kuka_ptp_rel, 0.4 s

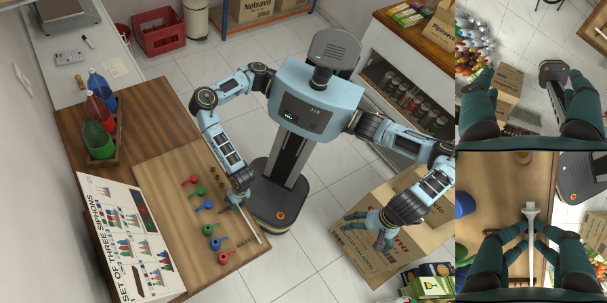R joints 99 25 -111 93 -82 72 96, 476 -72 31, -1 0 -100, -86 50 0, 8, tips 19 -12 131, 19 12 131, -19 12 131, -19 -12 131. L joints 143 57 -126 89 116 -101 116, 465 348 289, 0 0 -100, 0 -100 0, 112, tips 19 66 131, 19 -66 131, -19 -66 131, -19 66 131. Torso joints 684. Base. Camera 949 74 1165, -49 -22 -84, -50 86 7

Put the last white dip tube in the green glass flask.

R: PTP_REL {A1 -0.08, A2 -0.20, A3 0.02, A4 -0.25, A5 0.02, A6 -0.01, A7 -0.04}
R: GRIP(0.0)
R: SET_thumb({thumb_x 0.0, thumb_y 4.4, thumb_z -2.5})
R: SET_index({index_x 0.0, index_y -6.5, index_z -2.9})
R: SET_middle({middle_x 0.0, middle_y -6.0, middle_z -3.0})
R: SET_ring({ring_x 0.0, ring_y 5.8, ring_z -2.9})
L: PTP_REL {A1 -0.03, A2 -0.03, A3 0.00, A4 -0.05, A5 0.00, A6 0.01, A7 -0.03}
